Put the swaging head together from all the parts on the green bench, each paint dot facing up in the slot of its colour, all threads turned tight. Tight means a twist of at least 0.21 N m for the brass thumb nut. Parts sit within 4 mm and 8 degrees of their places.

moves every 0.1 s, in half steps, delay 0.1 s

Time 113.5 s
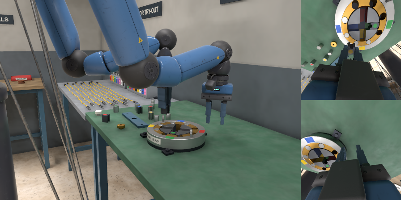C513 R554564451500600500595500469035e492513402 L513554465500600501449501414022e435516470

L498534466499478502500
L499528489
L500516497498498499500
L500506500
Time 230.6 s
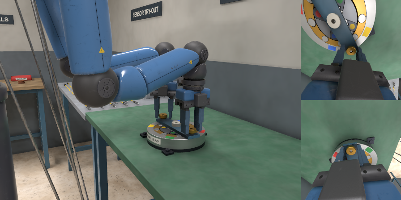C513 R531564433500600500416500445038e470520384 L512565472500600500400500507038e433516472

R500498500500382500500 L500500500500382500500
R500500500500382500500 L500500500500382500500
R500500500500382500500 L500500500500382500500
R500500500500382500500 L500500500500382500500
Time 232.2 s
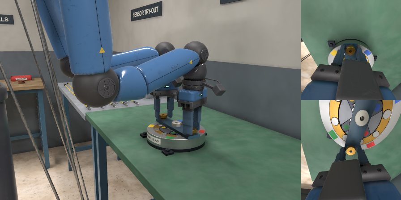C513 R531564433500600500551500586038e470520384 L512565472499600500593501537038e433516472

R500500500500384500500 L500500500501382498500
R498500499500390500461 L500500500500390500461
R498500499500432500500 L500498500500430500500
R500500500500476500500
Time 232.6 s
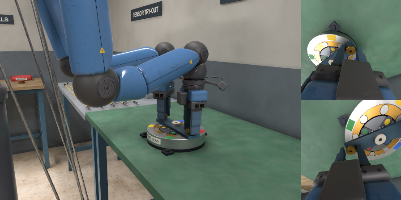C513 R531564433500600500467500594038e470520384 L512565472500600500532500595038e433516472

hold
hold
L500500500500500500500
R500500500500508500500 L500500500500508500500
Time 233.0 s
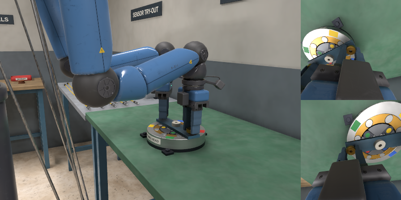C513 R531564433500600500457500590028e470520384 L512565472500600500521500598029e433516472

R500500500500550500500 L500500500500550500500
R500500500501596498500 L500500500500594500500
R500500500501614498500 L500500500500614500500
R500500500500618500500 L500500500500618500500
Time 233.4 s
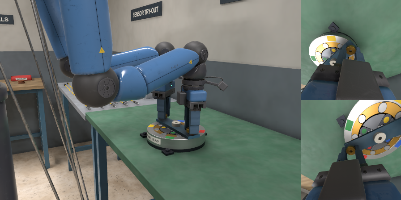C513 R531564433500600500493500600028e470520384 L512565471500600500555500584029e433516472

R500500500500618500500 L500500500500618500500
R500500500500618500500 L502500501500618500500
R500500500500618500500 L502500501500618500500
R500500500500618500500 L503500503500618500500
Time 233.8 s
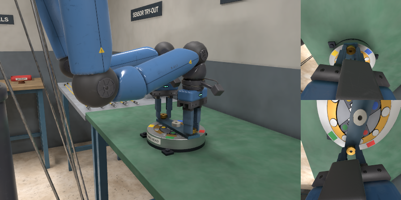C513 R531564433500600500573500568028e470520384 L512565471500600500600500509029e433516471

R500500500500618500500 L503500503500618500500
R500500500500618500500 L503500503500618500500
R500500500500620500500 L503500500500620500500
R500500500500620500500 L503500500500620500500
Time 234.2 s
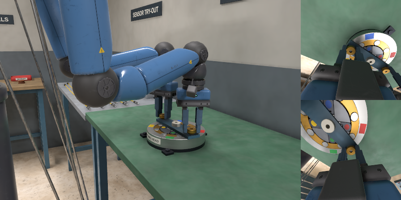C513 R531564433500600500599500485028e470520384 L512565472500600500570500428028e433516472

R500500500500618500500 L503500500500618500500
R500500500500618500500 L503500500500618500500
R500500500500618500500 L503500500500618500500
R500500500500618500500 L504500498500618500500
